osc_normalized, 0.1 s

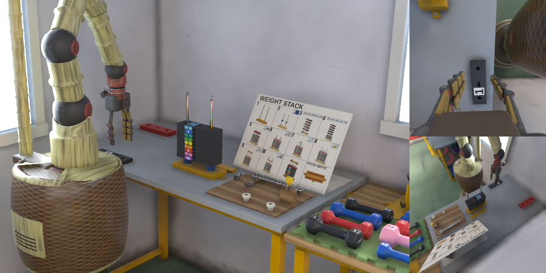R 357 117 817, 1 -2 -100, -100 3 -1, 68. Base. Camera -1257 -1561 1562, 75 58 -30, 62 -79 1

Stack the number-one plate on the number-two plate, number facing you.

[0.003, 0.108, -0.068, 0.000, 0.000, 0.000, -0.02, 0.000, 0.000, 0.000]
